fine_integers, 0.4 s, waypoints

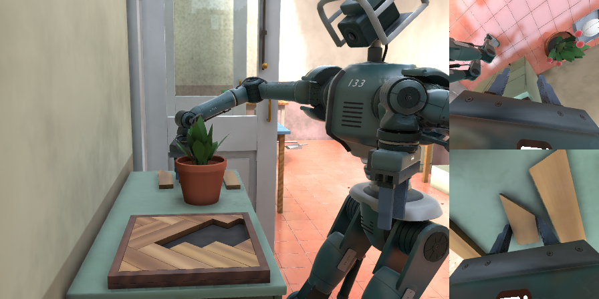R 464 -455 21, 0 1 -100, 92 -40 0, 53. L 290 443 169, 0 0 -100, 84 55 0, 58. Base. Camera 774 1038 433, -29 -94 -20, -96 29 0
46358,-45476,2104,-26259,-17170,-57,5320,29015,44291,16892,14904,27602,-28,5806,0,0,0

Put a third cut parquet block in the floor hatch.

46354,-45475,2662,-26260,-17177,-69,3786,29012,44291,16892,14903,27602,-27,5806,1,-10,1
